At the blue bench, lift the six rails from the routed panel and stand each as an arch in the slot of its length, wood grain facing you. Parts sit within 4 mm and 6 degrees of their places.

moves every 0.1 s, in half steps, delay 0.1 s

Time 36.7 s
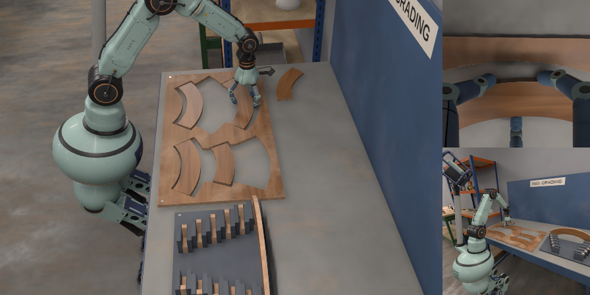C540 R513778646500600500456500410066t500463646i535516646m459524646e445662630

Ri488502498m519488496
Ri488503498m518487496
Ri487503498
R506498499500496500500
R510492500500494500500i487504498m518486496
R508482501
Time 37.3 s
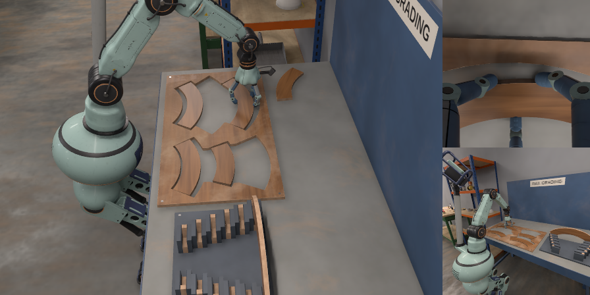C540 R514777646500600500458500409066t500464646i533518646m457523647e446663630

R502470502
R500458500
R499450496
R499444482500498500500
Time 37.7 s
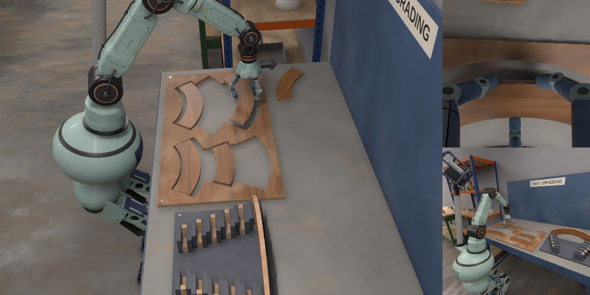C540 R515769646500600500458500409066t500464646i532519646m456523647e442660629

R500442460502498498500t499507498i490503498
R497452430505500495500
R495464406507500495500
R498466395507500493500
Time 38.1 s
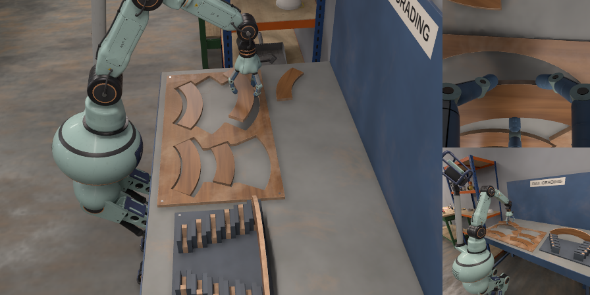C540 R514758631504600503459505409066t500464646i532520646m456523647e435655623

R498468395507502491500
R496470395508502489500
R493472392508502487500
R493474392506502487500
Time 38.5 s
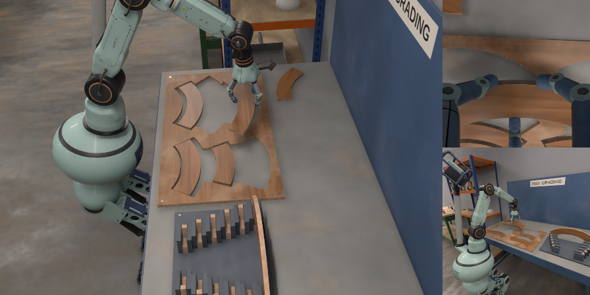C540 R514752608512599510459515410066t500464646i531520646m455523647e428652617

R493474394506502485500
R491474392505502483500
R489476392503502483500
R489476392503504483500
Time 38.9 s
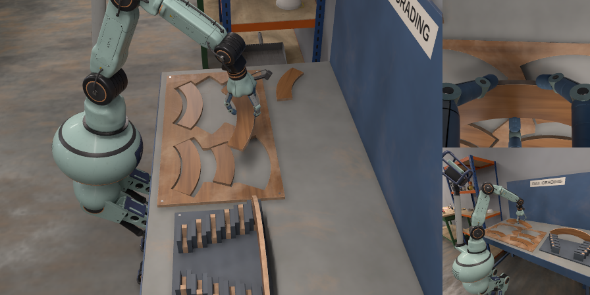C540 R512746584525596515460524412066t500464646i531520646m455523647e425651611

R489478394503504481500
R487478393503504479500
R485478393503504479500
R485480395501504478500
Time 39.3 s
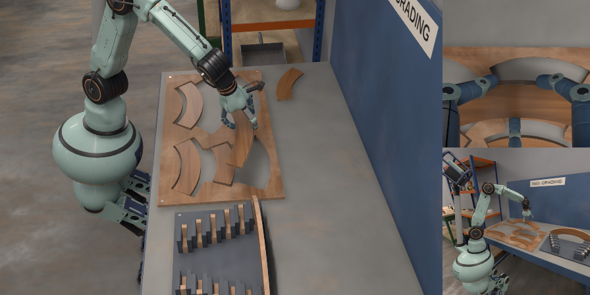C540 R510740557542589517462534414066t500465646i531520646m455523647e425652604

R485480395500504476500
R483480393500504474500
R483482395500504474500
R483482393500504472500
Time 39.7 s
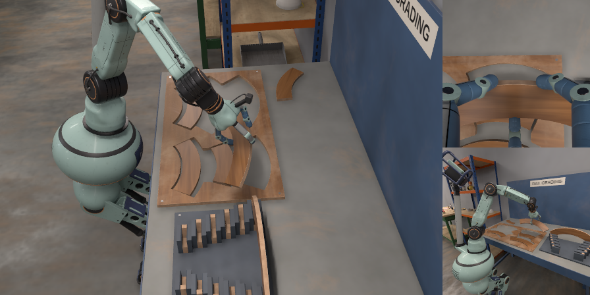C540 R507736537557581517467541415066t500465646i531520646m455523647e425654594

R481484392499504470500
R481486396499504470500
R483486395497504468500t499506498m522488495
R485490393497504466500
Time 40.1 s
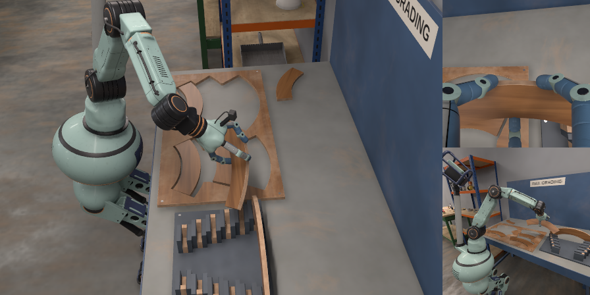C540 R504732510577563514476548416066t500465645i531520646m455523647e424660579

R485492391496504464500
R487496395496504462500
R492502398496504460500
R495506404496506460500
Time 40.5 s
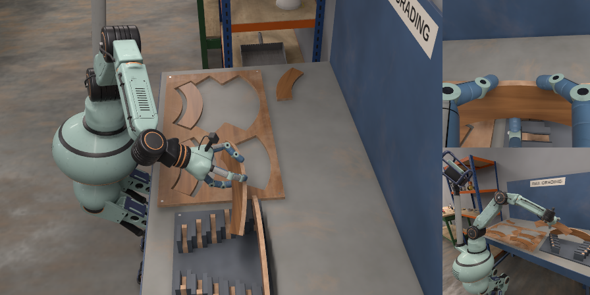C540 R502731489590542512487551415066t500465645i531520646m455523647e422673560

R497510405496506460500
R498512413496504462500
R499518415496506462500
R502522421496506464500
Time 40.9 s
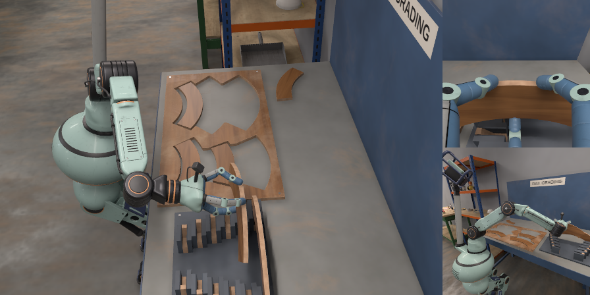C540 R502734467599512507500551414066t500465645i531521646m455523647e420692544

R503526429495506470500
R504530447497504482500
R505528469
R506516487
